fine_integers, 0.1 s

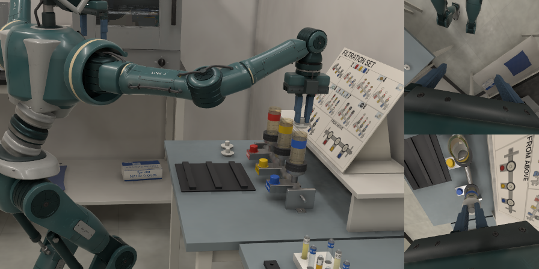R 397 -652 1003, -1 0 -100, 79 -61 0, 15. L 309 185 1119, 0 0 -100, 0 100 0, 110. Base. Camera -724 -1324 1391, 69 64 -33, 69 -72 5
39696,-65168,100279,-28190,-13832,93,1494,30867,18453,111908,3,-31410,-7,11000,0,0,0

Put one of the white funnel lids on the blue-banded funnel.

39738,-65200,100349,-28242,-13816,43,1193,30845,18456,111967,-3,-31417,-4,11000,-13,10,-2
